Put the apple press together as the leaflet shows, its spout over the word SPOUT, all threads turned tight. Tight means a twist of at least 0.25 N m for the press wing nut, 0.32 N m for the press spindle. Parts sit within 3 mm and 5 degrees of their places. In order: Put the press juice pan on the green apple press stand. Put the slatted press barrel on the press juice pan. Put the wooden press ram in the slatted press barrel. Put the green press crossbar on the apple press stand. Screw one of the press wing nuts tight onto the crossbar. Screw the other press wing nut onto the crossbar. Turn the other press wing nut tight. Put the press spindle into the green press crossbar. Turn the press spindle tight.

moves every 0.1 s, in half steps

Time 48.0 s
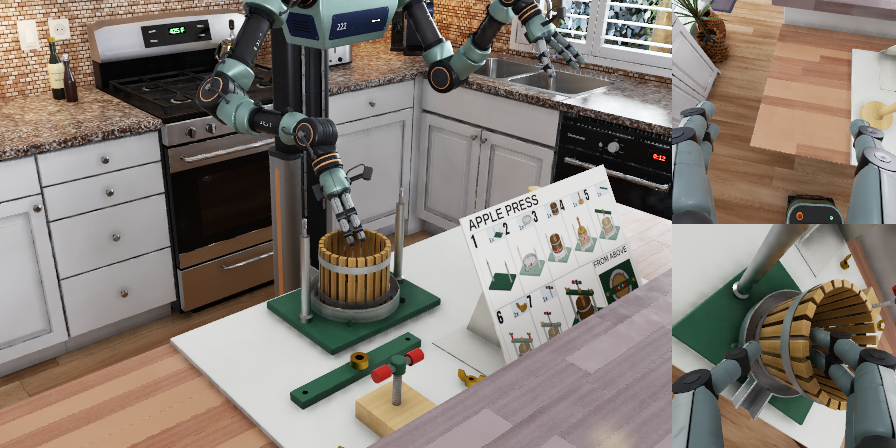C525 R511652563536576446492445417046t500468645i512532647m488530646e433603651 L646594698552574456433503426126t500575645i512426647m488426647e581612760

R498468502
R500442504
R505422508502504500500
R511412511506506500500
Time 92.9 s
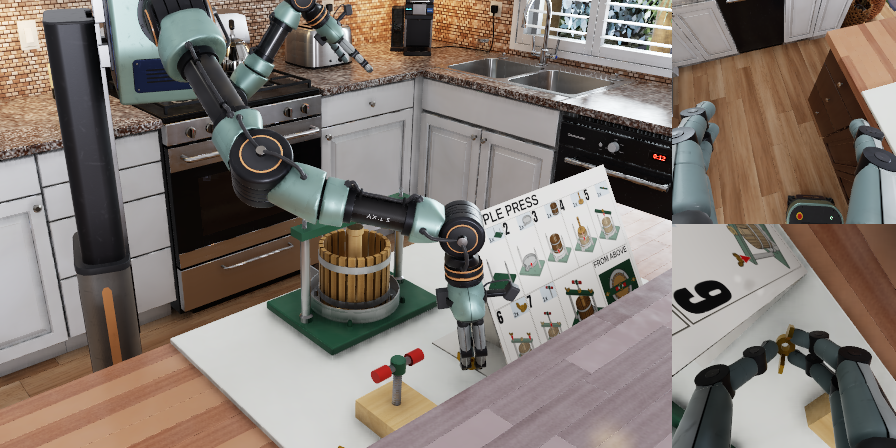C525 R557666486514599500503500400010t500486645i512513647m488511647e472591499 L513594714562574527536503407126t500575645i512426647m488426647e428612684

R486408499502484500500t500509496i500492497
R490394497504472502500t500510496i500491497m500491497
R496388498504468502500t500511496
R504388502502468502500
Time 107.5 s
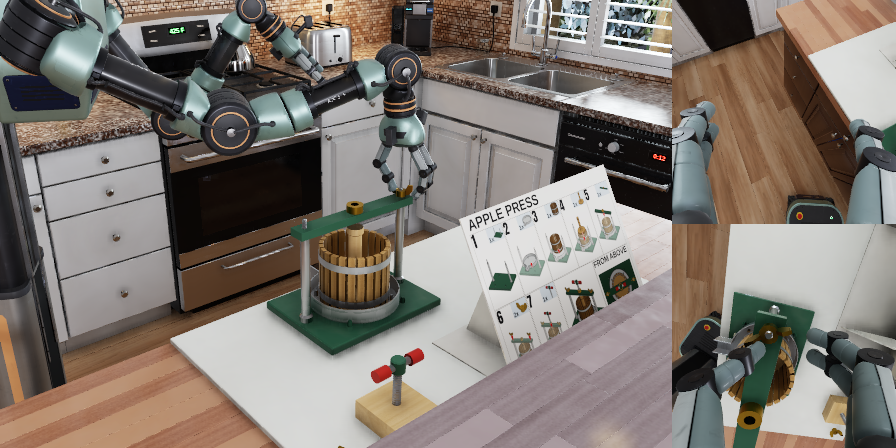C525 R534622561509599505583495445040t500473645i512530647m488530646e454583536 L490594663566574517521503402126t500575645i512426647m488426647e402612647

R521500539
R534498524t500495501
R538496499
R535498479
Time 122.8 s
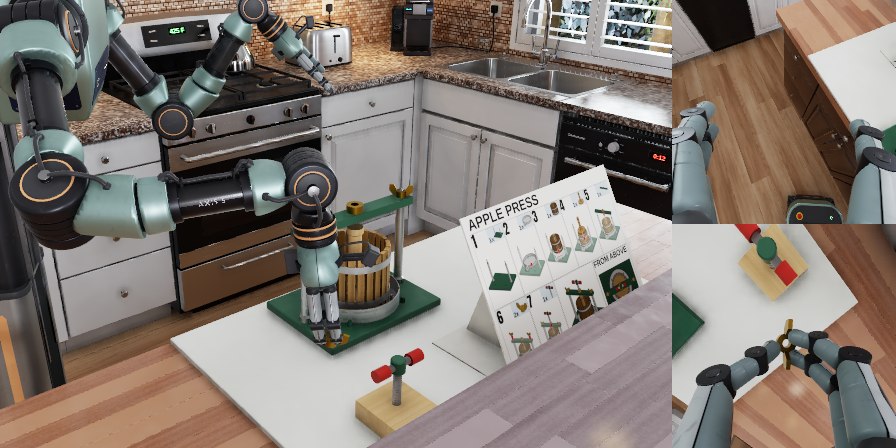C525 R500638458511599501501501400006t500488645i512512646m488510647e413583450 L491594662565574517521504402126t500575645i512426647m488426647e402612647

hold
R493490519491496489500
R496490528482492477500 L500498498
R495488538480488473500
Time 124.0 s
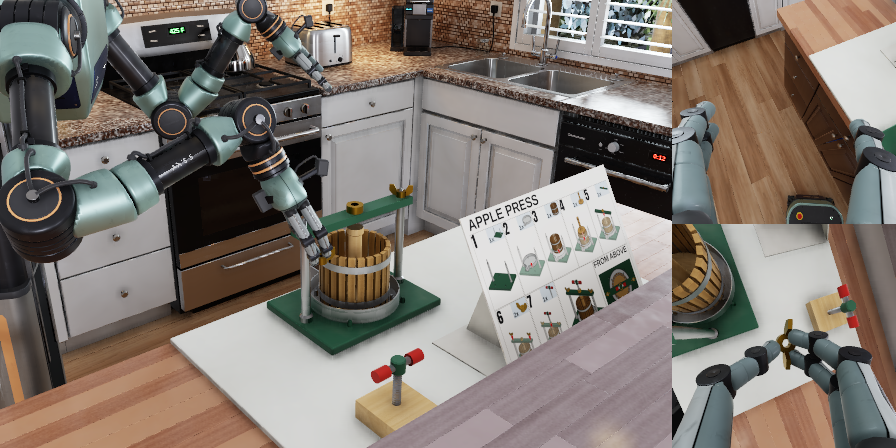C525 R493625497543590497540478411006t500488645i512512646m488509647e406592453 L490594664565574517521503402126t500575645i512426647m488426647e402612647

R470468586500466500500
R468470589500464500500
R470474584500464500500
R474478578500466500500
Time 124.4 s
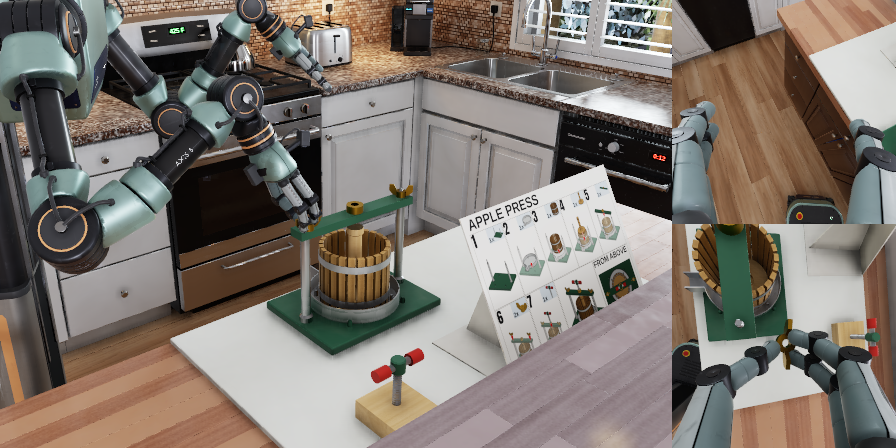C525 R487619516543590508561478424006t500488645i512512646m488509647e407606468 L490594664565574517522503402126t500575645i512426647m488426647e402612647

R479482566500472500500
R485490543500482500500
R491494521500492500500
hold
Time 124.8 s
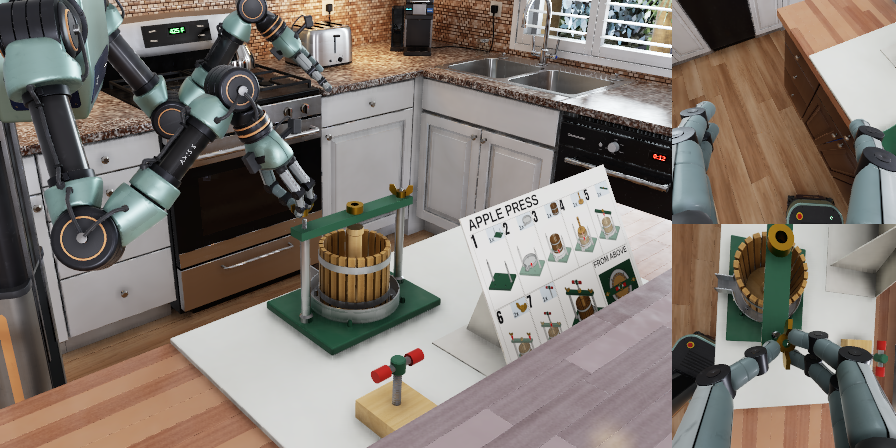C525 R485617524541590513570478432006t500488645i512512646m488509647e408614482 L490594664565574517522503402126t500575645i512426647m488426647e402612647

hold
hold
hold
hold
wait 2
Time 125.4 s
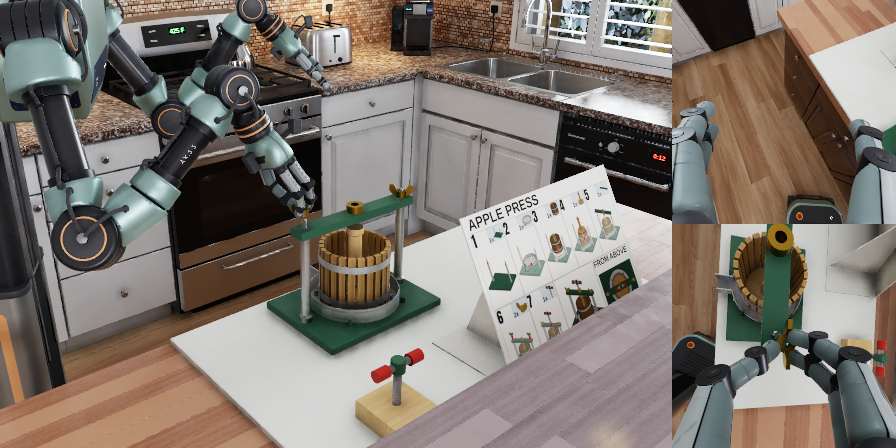C525 R485617524541590513569478432006t500488645i512512646m488509647e409614482 L490594664565574517521503402126t500575645i512426647m488426647e402612647

R496500498
hold
R498498498
hold
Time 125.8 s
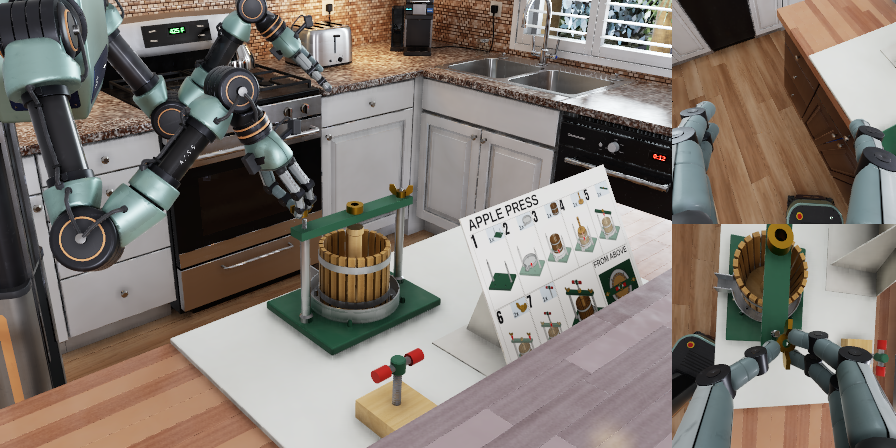C525 R485617523541590513569478432006t500488645i512512646m488509647e408614481 L490594664566574517521503402126t500575645i512426647m488426647e402612647

hold
R501502510500500502500
R501508520
R501510518502500502500
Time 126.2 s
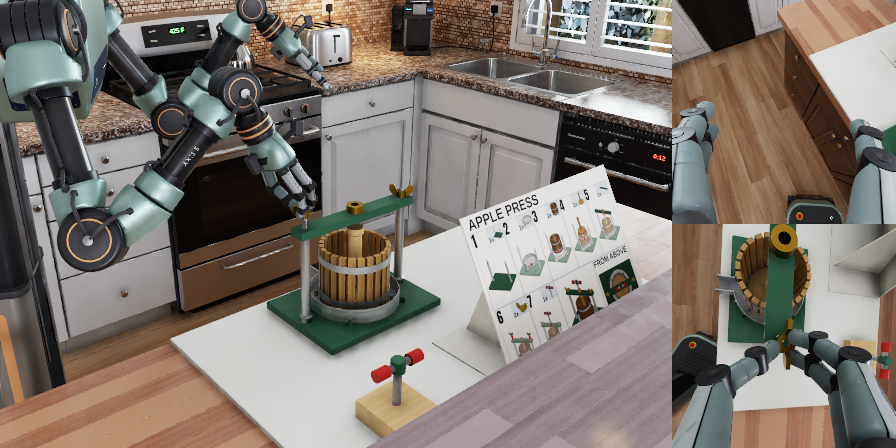C525 R485619526540591513570479431006t500488645i512512646m488509647e409616487 L490594664565574517522503402126t500575645i512426647m488426647e402612647

R499508508
R498508500
R496508498
R496510498
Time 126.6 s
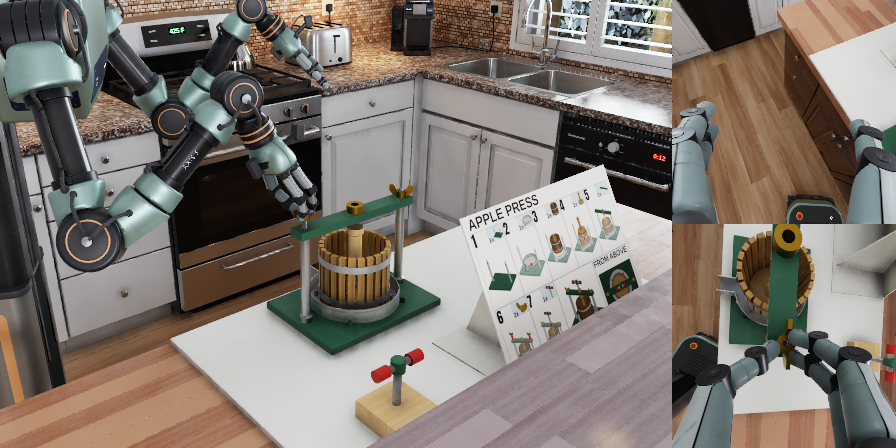C525 R485621526540591514570480431006t500488645i512512646m488509647e407617488 L490594664566574517521503402126t500575645i512426647m488426647e402612647

R498510498
R498510500
R498510500
hold
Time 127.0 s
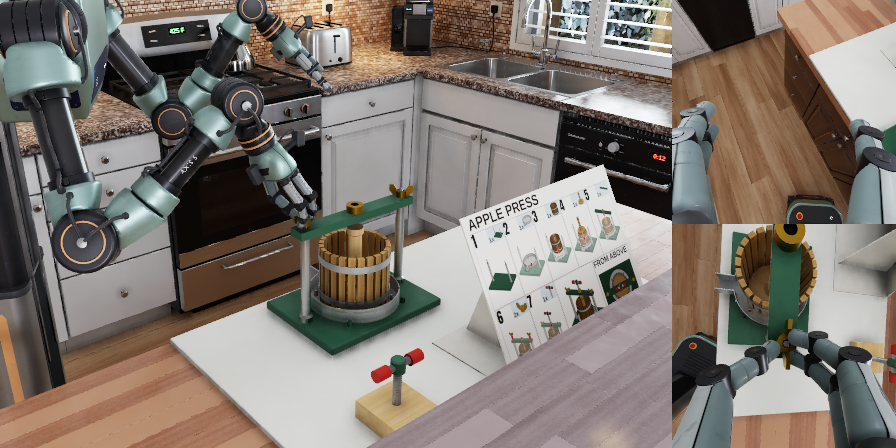C525 R486623526540591514570480431006t500487645i512512645m488509647e405617488 L490594664565574517521503402126t500575645i512426647m488426647e402612647

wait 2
Rt500504499i500495498m500497499
Rt500501500i500498500m500499500
Rt500499500i500501500m500501500
Rt500498500i500502500m500502500
Rt500497500i500504500m500504500
Rt500496500i500505500m500505500
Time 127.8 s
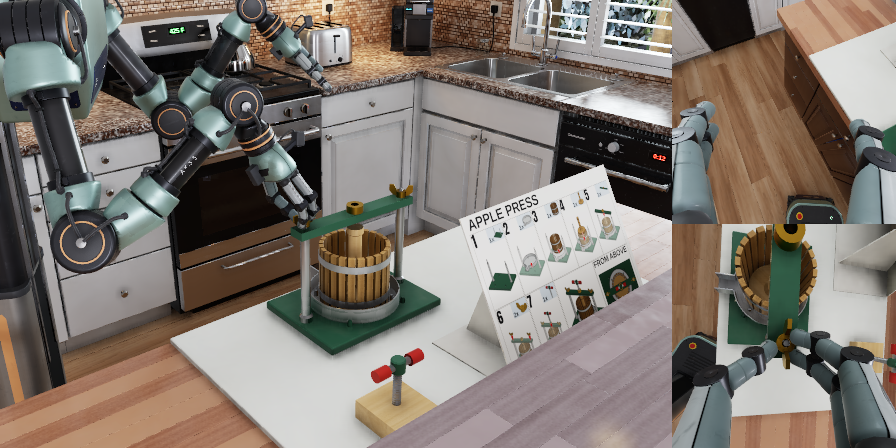C525 R486623526540591514570480431012t500484645i512515646m488512647e405617488 L490594664566574517521503402126t500575645i512426647m488426647e402612647

Rt500488500i500513501m500515500
Rt500486500i500515501m500517500
Rt500489500i500511500
Rt500494500
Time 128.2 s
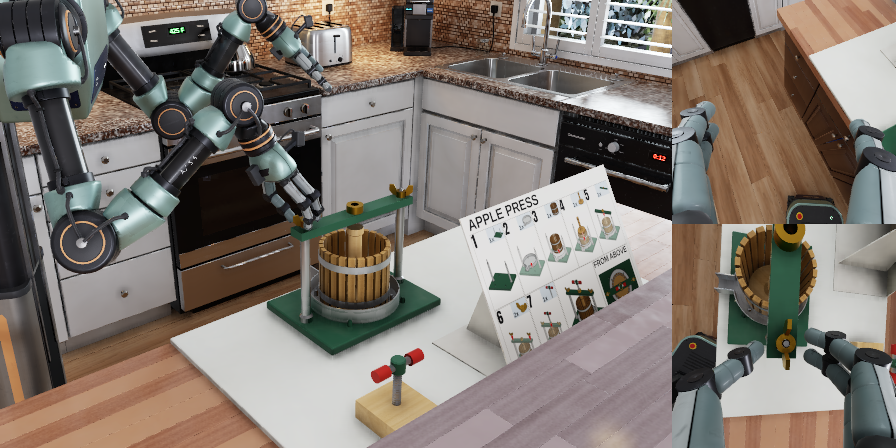C525 R486623526540591514570480431041t500471645i512528646m488528647e405617488 L490594664566574517521503402126t500575645i512426647m488426647e402612647

Ri500502500
hold
R496494500
R494474498
R490450497
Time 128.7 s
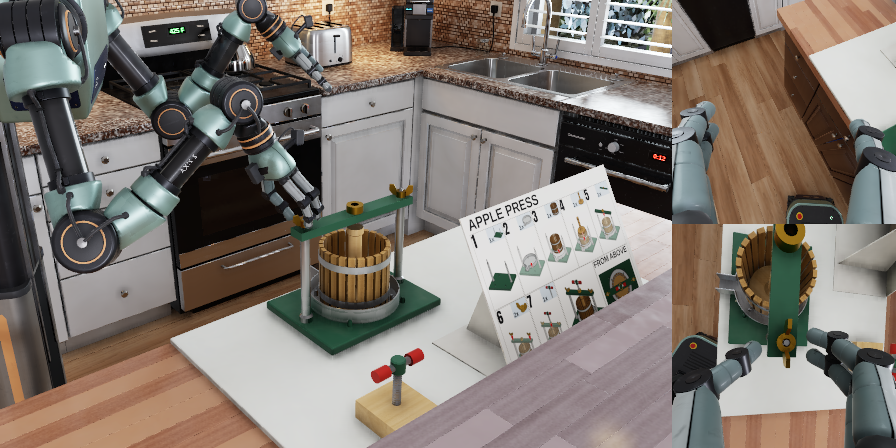C525 R485621526540591514570480431044t500469645i512530646m488530647e406617488 L490594664566574517521503402126t500575645i512426647m488426647e402612647

R488436495500498498500
R493434492502496498500
R517434479502492494500
R542440465499490490500
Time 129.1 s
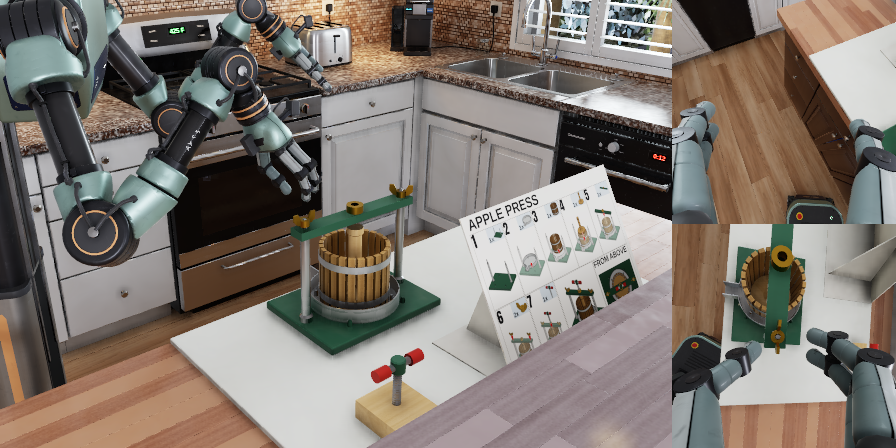C525 R486608524542589515571478433044t500469645i512530647m488530647e415609478 L490594664566574517521503402126t500575645i512426647m488426647e402612647

R561452455497490490500
R567464455495490490500
R563472459495492492500
R552478468495494492500
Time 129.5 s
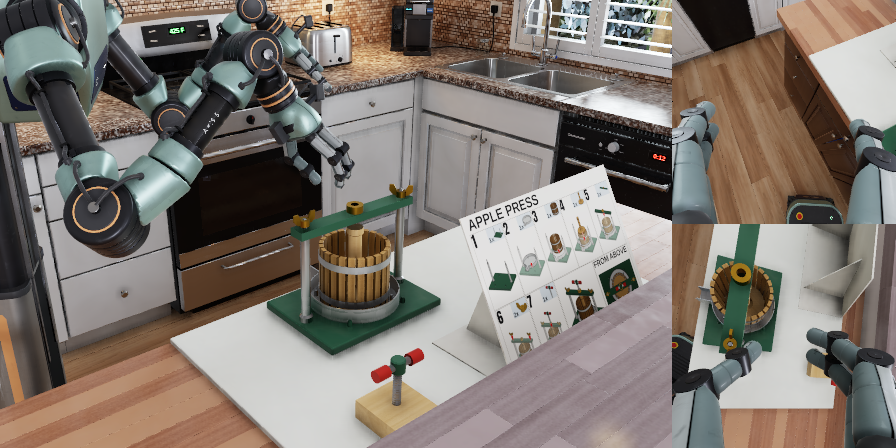C525 R500600515546587516574472439044t500469645i512530647m488530647e423597467 L490594664566574517521503402126t500575645i512426647m488426647e402612647

R529486482
hold
R498496498
hold
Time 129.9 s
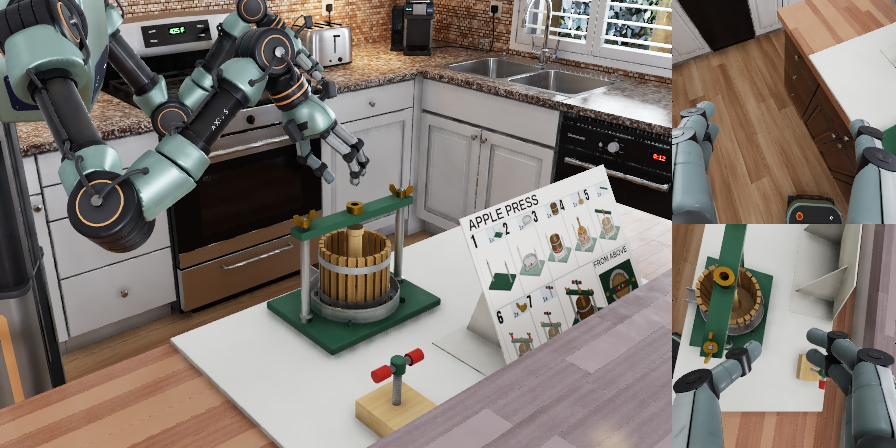C525 R504598512548586516574469441044t500469645i512530647m488530647e424596466 L490594664566574517521503402126t500575645i512426647m488426647e402612647

hold
B497508506
R496498502500498500500 B490521515
R493496509 B483536525
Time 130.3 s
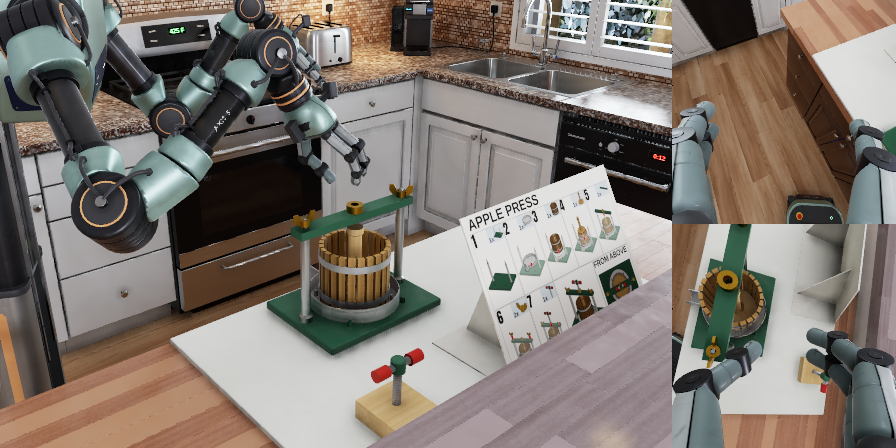C525 R504599514548586517575470441044t500469645i512530647m488530647e424596470 L489594666565574518523504403126t500575645i512426647m488426647e398612651

B478546533
B477550536
B477549535
B480542530
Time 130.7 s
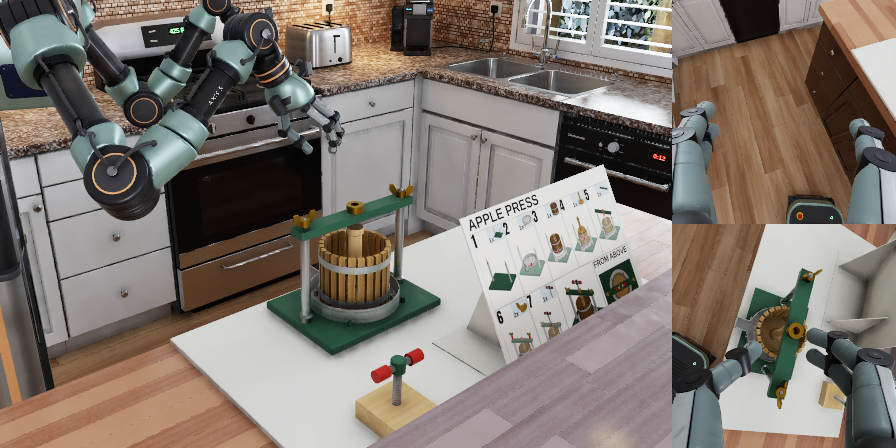C525 R492597553546586521581469451044t500469645i512530647m488530647e420596495 L460594702563574524533502406126t500575645i512426647m488426647e375612673

B486529521
B494512510
hold
hold
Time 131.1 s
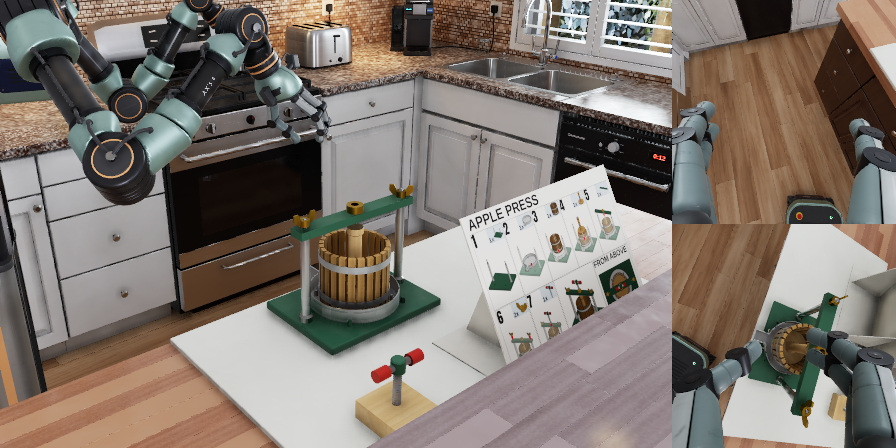C525 R488598563545586523583469454044t500469645i512530647m488530647e417595504 L450594711562574526536502407126t500575645i512426647m488426647e367612679

hold
hold
hold
hold
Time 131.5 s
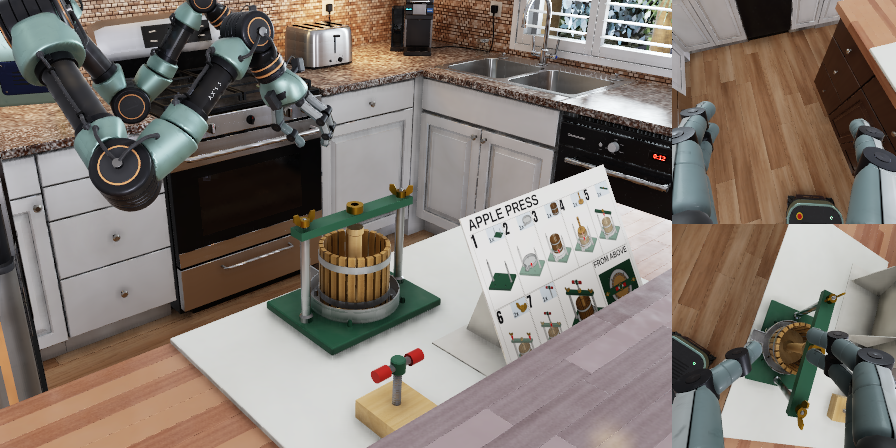C525 R489598562545586523583469454044t500469645i512530647m488530647e417596504 L452594710562574527537503407126t500575645i512426647m488426647e367612680

hold
hold
hold
hold
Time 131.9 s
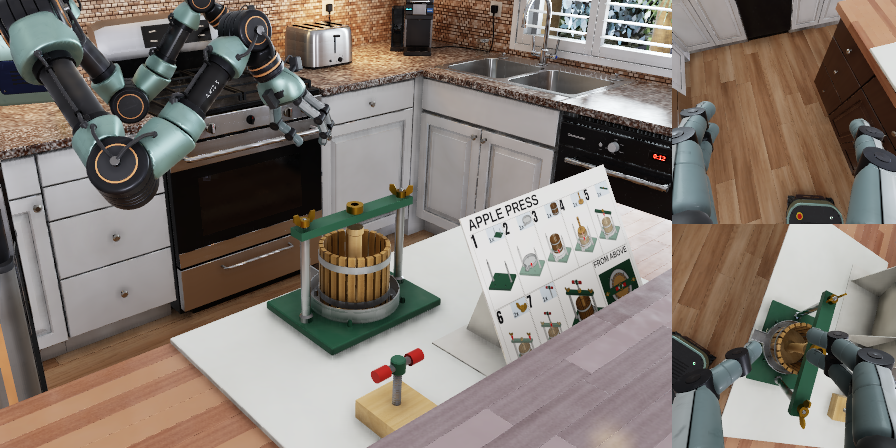C525 R489598562545586523583469454044t500469645i512530647m488530647e417596504 L451594710562574527537503407126t500575645i512426647m488426647e367612679

R501508462493498513500
R504518423488496523500
R507524403488494529500
R507528399488494529500
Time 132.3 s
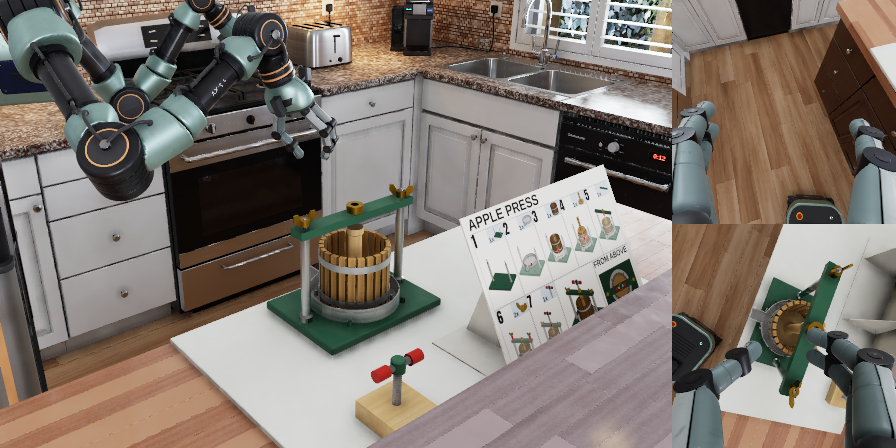C525 R490602549532593518588478458044t500469645i512530647m488530647e417587495 L451594710562574527537503407126t500575645i512426647m488426647e367612679

R505534399490492529500
R503540410492492529500
R499550434494492527500
R497558458496494522500
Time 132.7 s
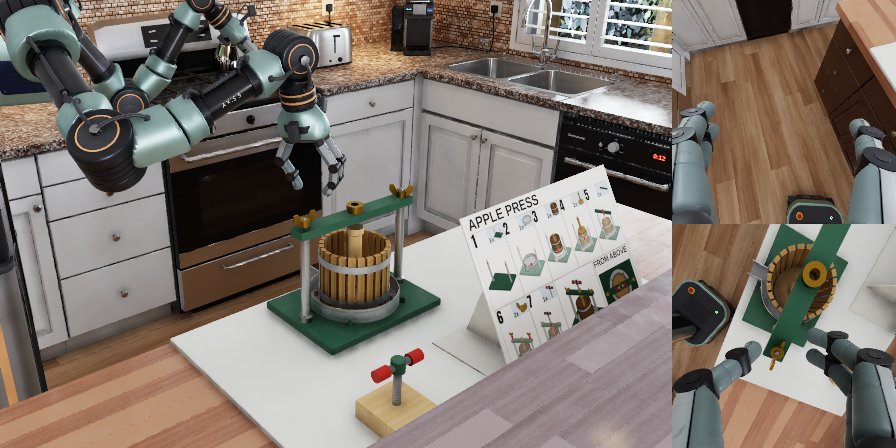C525 R491611530511598514593495464044t500469645i512530647m488530647e417582491 L451594710562574527537503407126t500575645i512426647m488426647e367612679

R497558480497496512500
R496548494498498504500
R494530498
hold
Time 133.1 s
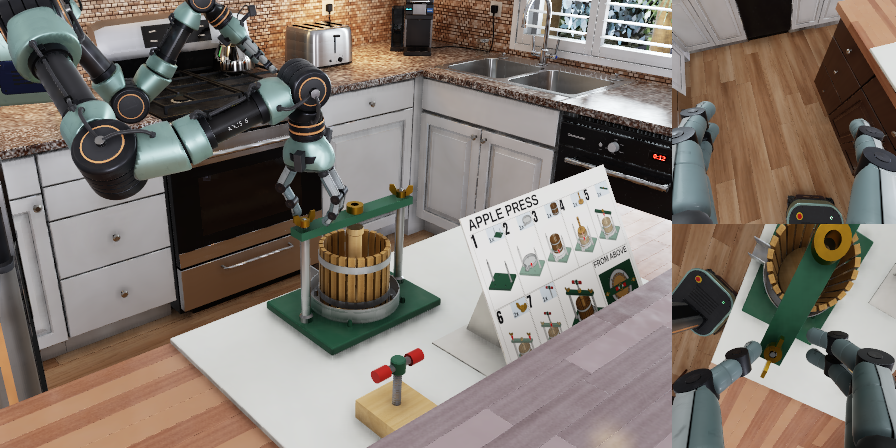C525 R491622528504599513594501466044t500469645i512530647m488530647e416586494 L451594710562574527537503407126t500575645i512426647m488426647e367612679

hold
hold
hold
hold
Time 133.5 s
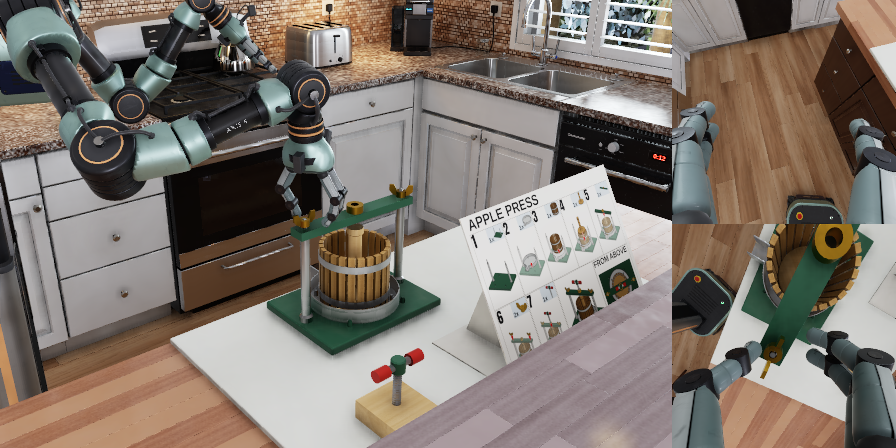C525 R491622527504599513594500466044t500469645i512530647m488530647e416586494 L451594710562574527537503407126t500575645i512426647m488426647e367612679

R496496504
R496496506
R496496504
hold
hold
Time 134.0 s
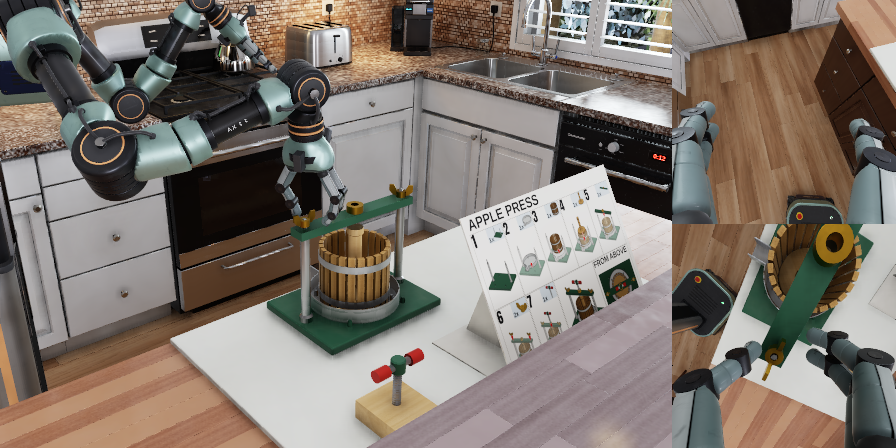C525 R491622528504599513594500466044t500469645i512530647m488530647e416587494 L451594710562574527537503407126t500575645i512426647m488426647e367612679

R512496503
R526496504500502498500
R534496498
R533498486
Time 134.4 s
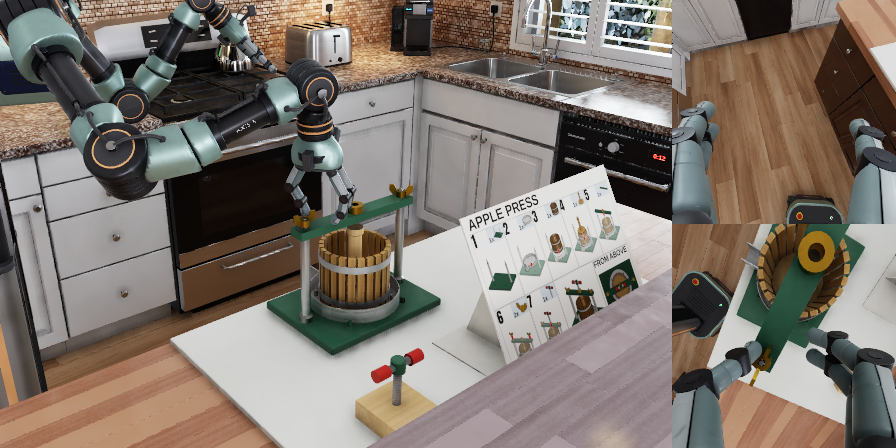C525 R496622528505599513594500465044t500469645i512530647m488530647e420589499 L451594710562574527537503407126t500575645i512426647m488426647e367612679

R524498472
R509498459
R491498455t500504500
R473498460
